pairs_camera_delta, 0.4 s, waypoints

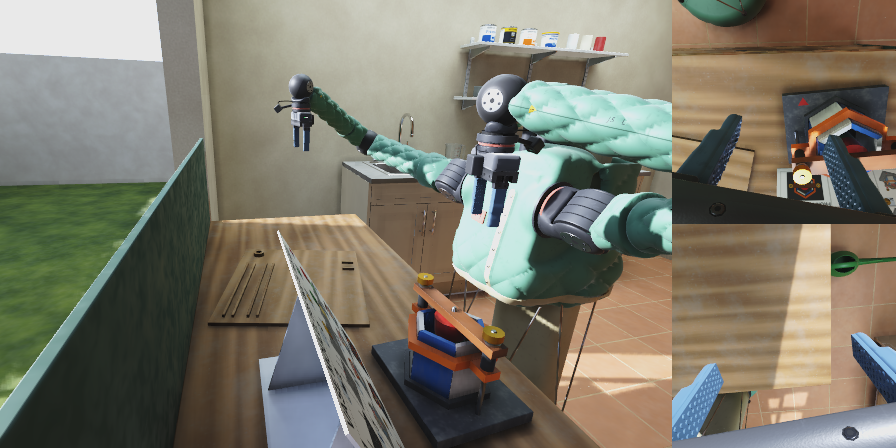R -131 -294 1382, -3 95 32, -38 -31 87, 110. L 289 -19 712, -3 95 32, 1 32 -95, 70. Camera 1344, 3 -95 -32

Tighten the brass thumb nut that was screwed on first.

done
